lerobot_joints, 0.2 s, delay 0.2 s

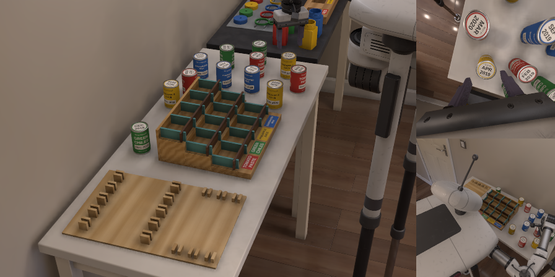R joints 87 99 -78 112 -77 98 -114, 625 -218 130, 0 0 -100, 62 79 0, 64. Torso joints 594. Base. Camera -316 1441 1056, 51 -64 -57, -80 -60 -3
{"j1.pos": 86.7, "j2.pos": 98.6, "j3.pos": -77.7, "j4.pos": 112.5, "j5.pos": -77.3, "j6.pos": 98.1, "j7.pos": -114.1, "grip.pos": 58, "t1.pos": 593.7, "forward.pos": 0.0, "left.pos": 0.0, "turn_left.pos": 0.0}

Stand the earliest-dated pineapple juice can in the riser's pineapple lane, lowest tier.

{"j1.pos": 87.0, "j2.pos": 95.1, "j3.pos": -82.9, "j4.pos": 115.2, "j5.pos": -82.4, "j6.pos": 94.4, "j7.pos": -113.0, "grip.pos": 58, "t1.pos": 593.8, "forward.pos": 0.0, "left.pos": 0.0, "turn_left.pos": 0.0}
